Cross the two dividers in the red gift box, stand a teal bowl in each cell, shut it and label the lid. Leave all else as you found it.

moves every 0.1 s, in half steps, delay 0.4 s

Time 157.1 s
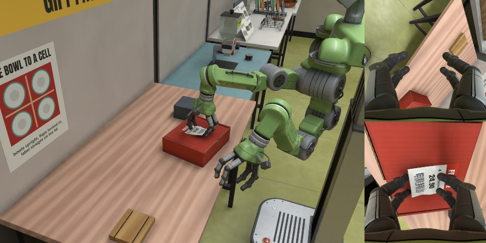C530 R521684546492600505415490552054t519463646i518533647m482532647r482457645e597632574 L541670447455588484417453471070t519543647i518457646m482456646r482543647e610667497

Rt500510498i500486497m500487497r500509498
Rt500510498i500485497m500485497r500511498
R503504501t500504499i500494499m500494499r500507499
Rt500498500i500503501m500503501
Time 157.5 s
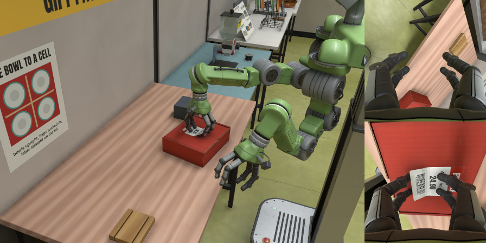C530 R521685546505600497415506552050t519467647i518532646m482532646r482464646e590628576 L541670447456588484417453471070t519543647i518457646m482456646r482543647e610667497

Rt500495501i500507502m500507502r500498501
R504500501t500495501i500508502m500507502r500497501
R506498500t500493501i500510502m500510502r500494501
R510496499t500488501i500517502m500517502r500487501
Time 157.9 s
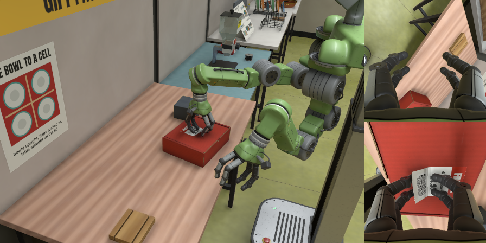C530 R521686546505600497415506552027t519476645i518520644m482520644r482474645e590629576 L541670447456588485417453471070t519543647i518457646m482456646r482543647e610667497

R511496496t500485501i500520502m500520502r500484501
R513498495t500488501i500517501m500518501r500487501
R513500495i500514500m500514500r500493500
R511502496i500510500m500510500
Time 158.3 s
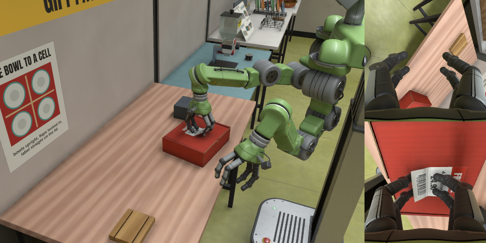C530 R522686546505600497415506552040t519470646i518525645m482525645r482471646e591629576 L542670447455588484417453471070t519543647i518457646m482456646r482543647e610667497

R508502499i500507499m500508499
R506502500
Rm500503500
Ri500501500m500501500
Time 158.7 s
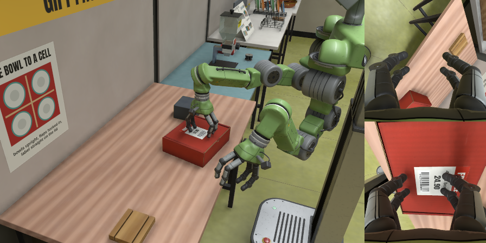C530 R524685545505600497415506552074t519455647i518545647m482544647r482455647e592630575 L541670447455588484417453471070t519543647i518457646m482456646r482543647e610667497

Ri500499500m500499500
Ri500496501
R503498503i500495501m500498501
R501486504501500502500i500495501m500497501
R494476508503502503500i500495501m500497501
R479480518504502505500i500498500m500497500
R463494528504502505500
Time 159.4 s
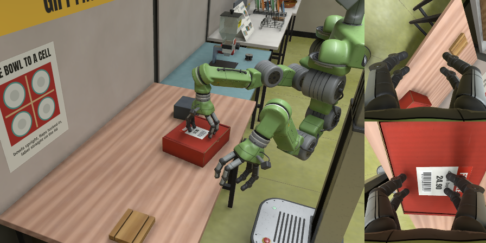C530 R524685544505600497415505552081t519454647i518550646m482550646r482454647e593630575 L541670447455588484417453471070t519543647i518457646m482456646r482543647e610667497

R466508525502502506500i500501500
R478514516
R494518506501500504500i500501500
R501516504
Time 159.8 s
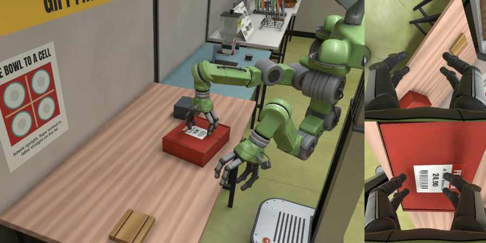C530 R522682546503600499415503553075t519454647i518545647m482547647r482454647e592628575 L541670447455588484417453471070t519543647i518457646m482456646r482543647e610667497

R504512501
hold
hold
hold
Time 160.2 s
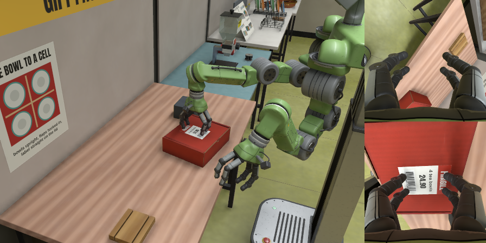C530 R516685550500600500416500554076t519454647i518546647m482546647r482454647e589628576 L541670448456588484417453471070t519543647i518457646m482456646r482543647e610667497

R503482501e496494499 Le499498498
R502462506500500500500i500501500
R496464525507500513500
R499482547514500523500
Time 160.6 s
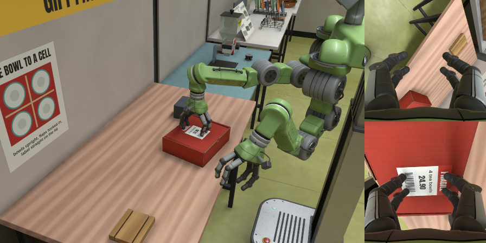C530 R516685550499600500416499554076t519454647i518546647m482546646r482454647e589629576 L542670447455588484417453471070t519543647i518457646m482456646r482543647e610667497

R525484555518500528500
R554472553518500528500
R577464550517500526500
R586454553520500527500
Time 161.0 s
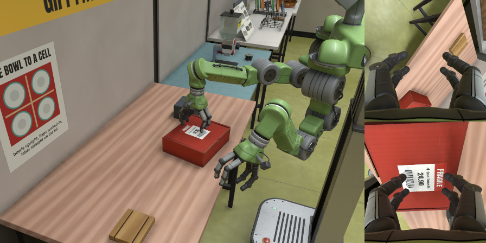C530 R515680551496600502416495554077t519454647i518546647m482546647r482454647e590629576 L541670447456588485417453471070t519543647i518457646m482456646r482543647e610666497

R591450553520500527500
R590450551519502525500
R579456544515502520500
R561466534512502515500
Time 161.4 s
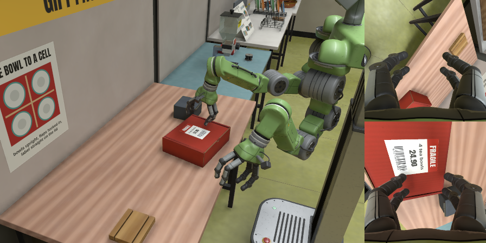C530 R523676563476596514419472552077t519454647i518546647m482546647r482454647e605644580 L541670447456588485417453471070t519543647i518457646m482456646r482543647e610666497

R537480521507502508500
R518492509
R505498502502500499500
hold
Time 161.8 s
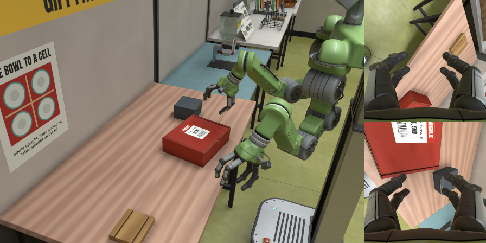C530 R541665573458587525426451547077t519454647i518546647m482546647r482454647e624654585 L542670447456588485417453471070t519543647i518457646m482456646r482543647e610666497

hold
hold
hold
hold
